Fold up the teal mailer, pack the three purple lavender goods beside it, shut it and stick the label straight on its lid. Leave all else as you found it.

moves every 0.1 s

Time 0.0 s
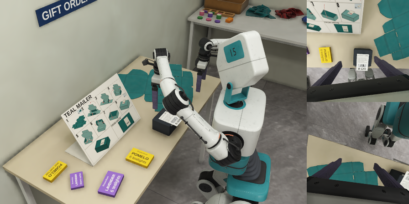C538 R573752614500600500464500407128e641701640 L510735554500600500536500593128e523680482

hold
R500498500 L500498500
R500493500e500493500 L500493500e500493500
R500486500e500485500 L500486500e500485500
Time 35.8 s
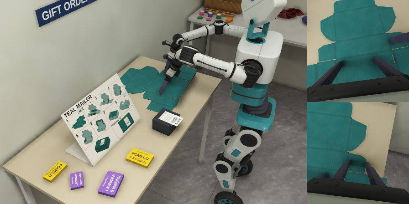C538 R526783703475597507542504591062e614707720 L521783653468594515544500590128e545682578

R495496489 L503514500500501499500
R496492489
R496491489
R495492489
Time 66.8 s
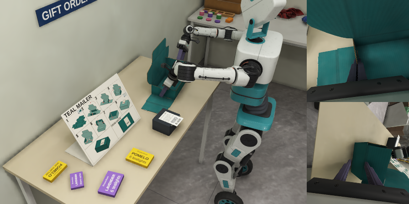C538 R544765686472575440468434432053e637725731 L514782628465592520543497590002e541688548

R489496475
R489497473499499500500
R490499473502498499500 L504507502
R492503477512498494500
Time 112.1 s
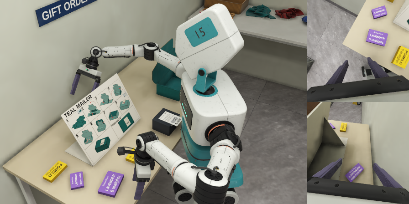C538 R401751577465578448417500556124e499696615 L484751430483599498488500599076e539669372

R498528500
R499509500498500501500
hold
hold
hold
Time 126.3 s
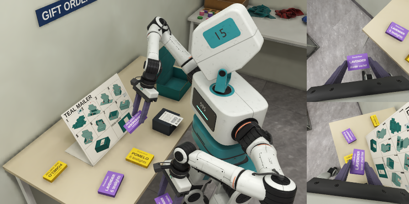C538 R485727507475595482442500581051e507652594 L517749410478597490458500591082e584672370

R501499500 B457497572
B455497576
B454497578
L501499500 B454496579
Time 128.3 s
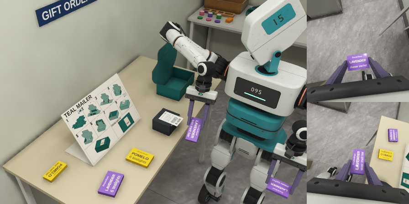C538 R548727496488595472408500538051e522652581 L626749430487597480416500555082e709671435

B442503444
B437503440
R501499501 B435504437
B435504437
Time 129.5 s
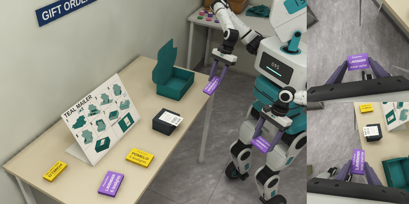C538 R585727582477595479433500574051e596652670 L627749489479597487448500585082e703672458

hold
R499501499
hold
hold
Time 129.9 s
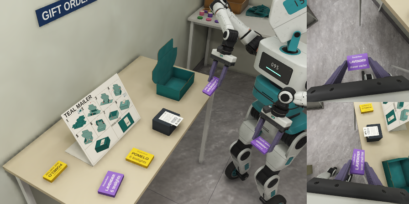C538 R584727581477595480433500574051e596652669 L626749488480597488448500585082e704672458

hold
hold
hold
B502500496
B506500487
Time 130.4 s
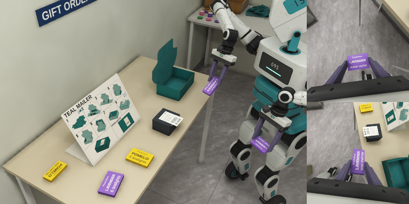C538 R584727582477595480433500574051e596652670 L626749488479597488448500585082e703672458

B510500476
B513500467
R500500501 L499500501 B517499458
R500500501 B521499449
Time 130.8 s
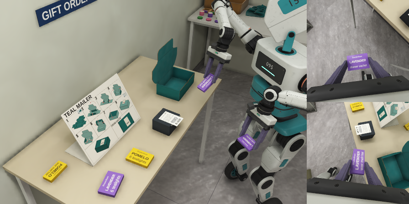C538 R578727591475595482442500582051e599652676 L609749494478597490458500591082e685672455

B524499442
B527498435
L499500500 B529498430
R500500501 B530498426
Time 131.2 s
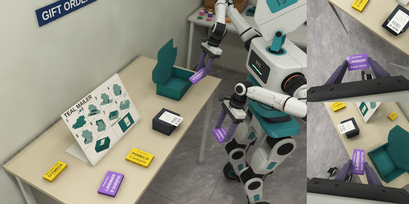C538 R570727607472595487457500590051e607652688 L583749505477597494475500597082e648672454

R500500501 B531498423
B532497420
B533497420
B532498421
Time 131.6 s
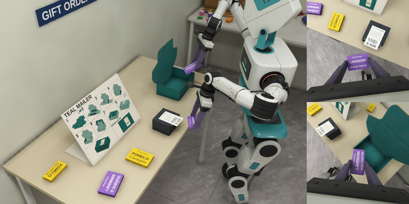C538 R563727633470595495483500599051e619652700 L549749532476597500502500600082e603672463

B531498424
B530498427
B528498431
B525499437
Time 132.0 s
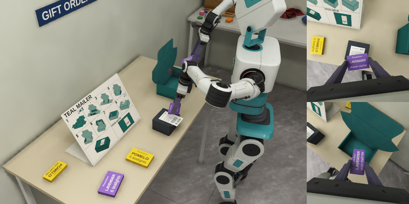C538 R563727653469595501503500600051e633652708 L529749556477597505521500598082e564672481

B522499445
B520499452
B516499461
L501500499 B512500470
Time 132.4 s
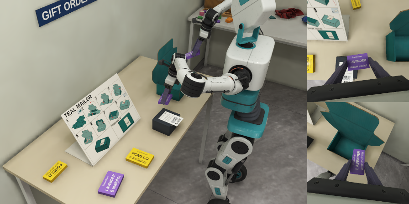C538 R566727669470595506519500598051e643652712 L517749579478597509536500593082e541672497

R500499499 B508500480
B504500490
R499500499
R500500499 L500499499
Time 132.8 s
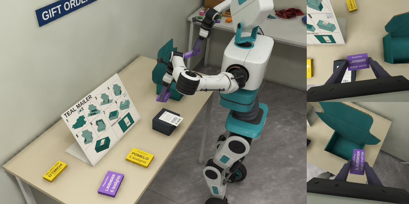C538 R567727671470595507521500598051e646652712 L516749582478597509539500592082e536672502

hold
L500500500
hold
hold
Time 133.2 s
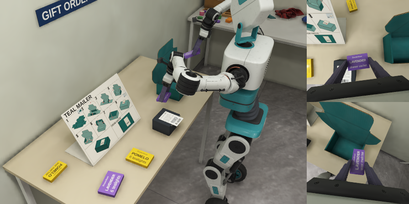C538 R567727670470595507521500598051e645652712 L516749582478597509539500592082e536672501

hold
L506501520501501501500
L512503540501502502500
L514504548501503503500
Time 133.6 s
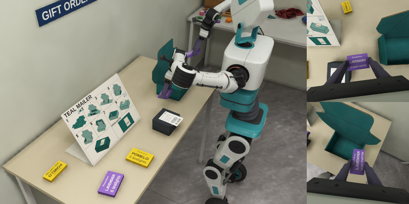C538 R567727670470595507521499598051e645652712 L518750590477597510540500592082e533669510

L514504548502503503500e487485549
L513503546502502503500e491486550
L514503546502502503500e494490551
L514504547502503503500e496495549
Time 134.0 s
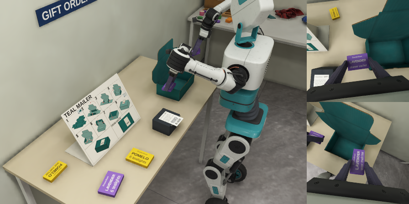C538 R567727670470595507521500598051e645652712 L526752613472595513544501590082e528663533

L513503547502503503500e499497548
L513503547502503502500e501499547
L514503547503503502500e504501546
L514506546503503503500e506503544
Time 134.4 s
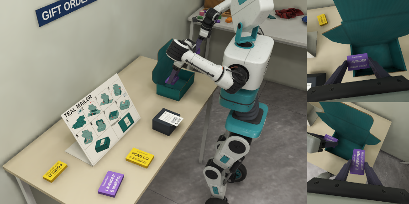C538 R567727671470595507521500598051e645652712 L531753631470594516547500588082e529662554

L512510543502502503500e508507544
L507524529e504514534
L502539513501501501500
L499547503
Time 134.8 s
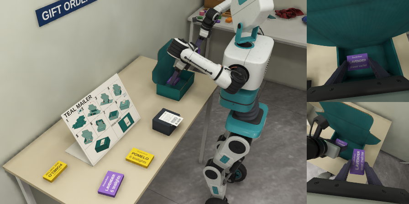C538 R567727671470595507521500598051e646652712 L534766645467593518549501587082e531668570

L499546500
L500536499
L500524499
L500514499
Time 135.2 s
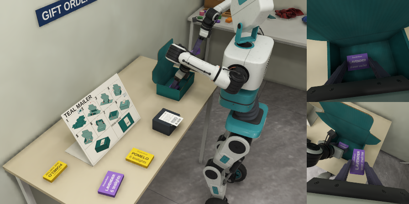C538 R567727671470595507521500598051e646652712 L534779645467593518549500587082e529677574

L500507500500500500512
L500503500
hold
hold
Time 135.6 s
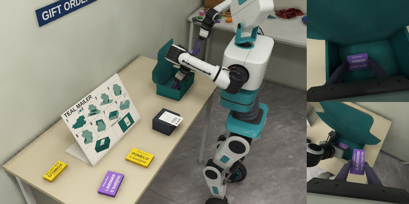C538 R567727670470595507521500598051e646652712 L534781645467593518549500587092e529679575

hold
hold
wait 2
L500478500
L500456500
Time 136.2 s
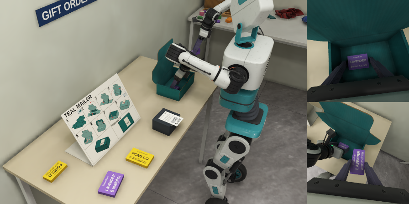C538 R567727671470595507521500598051e646652712 L534775645467593518549500587094e529677574

L500447499e505468484
L500450495500500500520e505470482
L493459480500496500500e502475472
R498502499500501501500 L486469465500492500500
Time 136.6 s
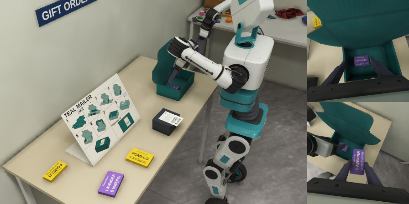C538 R567727671470595507521500598051e645652712 L532755638466593517545500589094e531664564

R489513494502505504500 L480483455499489500500
R480525490504509508500 L477494450499486500500
R475531488504511510500 L475501447499485500500
R475531487503511511500 L475501447499485501500e499498459
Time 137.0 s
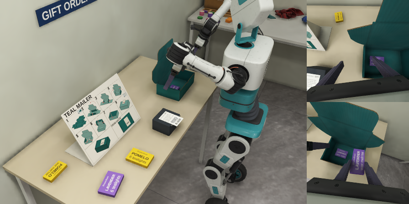C538 R558738666461591516535498594051e635649707 L522752617463593510527500596114e528661545

R476531487503510511500 L476501448499485501500e502498460
R477532488503510511500 L477501448499484501500
R480535491503508508500 L477501448499484501500
R485537495502505506500e458517483 L476500449499485501500e504513456
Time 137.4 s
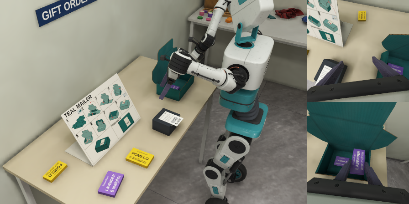C538 R550751662453584526546499589051e614649696 L513753597461592502506500600114e530662527

R490539499e467526494 L476500448499485500500e505520455
R494541501e473539509 L477501448499485500500e507525455
R496542502e478549517 L477501448499484501500e510526458
R497539502500500501508e483546513 L477500449499484501500e512525462
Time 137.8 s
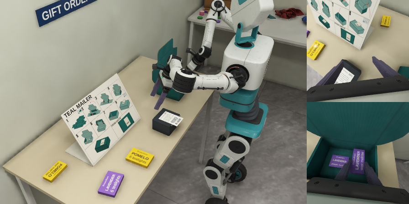C538 R546769662451583527548500588051e601665698 L503753574462592493483501599114e533673506

R499529501e489532507 L477500449499485501500e515523466
R500517500500500500500e495521505 L477500448499485501500e515525469
R500511500e498516505 L477500447499485501500
R501510500e499514505 L477501448499484501500
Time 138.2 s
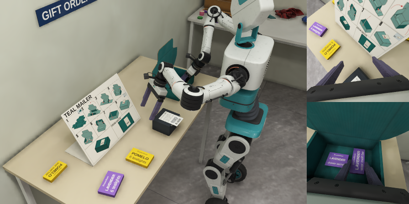C538 R546779662450582527548500588052e598676701 L491753548464592483459501591114e540684491

R501509501 L477501449498484501500
R500507501500501499510 L477500449498485501500
L477500448499485501500
L477500448499485501500
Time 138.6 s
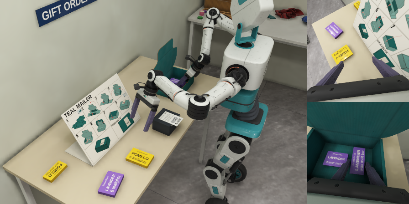C538 R546781663451583527548500588062e597679701 L481753526469591474439502579114e547689484

L478500449499485501500
L478500449499485502500
L478500449499485502500
R500497500 L478500449499485501500
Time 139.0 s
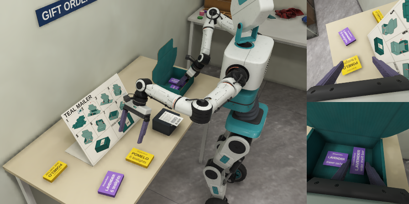C538 R546781663451583527548500588062e597679701 L472754503475591467422501563114e549692481

R500488500 L477500449499485501500
R501477500 L477500450499485501500
R502464499e515472504 L477500450499485502500
R504454498e519466502 L478501451499485502500
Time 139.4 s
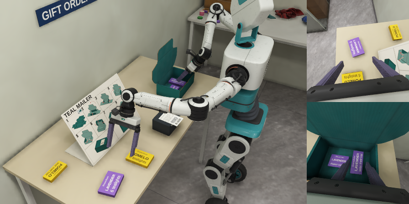C538 R547768662451583527548500588062e601672702 L462754481483591461410501543114e546691484

R505451497e522465501 L479506452499486501500
R505455497e522471501 L480515455499488501500
R503473498e514483501 L484530466499492502500
R501491499 L489540479499496502500
